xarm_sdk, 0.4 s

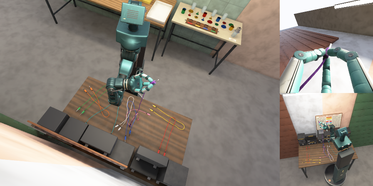R 423 151 792, 25 65 72, 43 -74 51, 8, tips 0 -12 151, 10 6 150, -12 7 152. Base. Camera 804 85 1374, -48 3 -88, -14 98 11
arm.set_servo_cartesian([423.1, 150.6, 792.0, 35.6, -27.9, -168.3])
arm.set_gripper_position(45)
arm.move_thumb(0.0, -11.6, 151.0)
arm.move_index(9.7, 5.6, 150.2)
arm.move_middle(-11.9, 6.9, 151.6)
base.move(0.0, 0.0, 0.0)

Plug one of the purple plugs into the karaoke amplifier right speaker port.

arm.set_servo_cartesian([403.5, 130.6, 889.4, 31.2, -26.0, -169.9])
arm.set_gripper_position(61)
arm.move_thumb(1.0, 6.5, 140.8)
arm.move_index(-16.3, -8.4, 130.2)
arm.move_middle(16.1, -5.1, 132.5)
base.move(0.1, 0.0, 0.0)
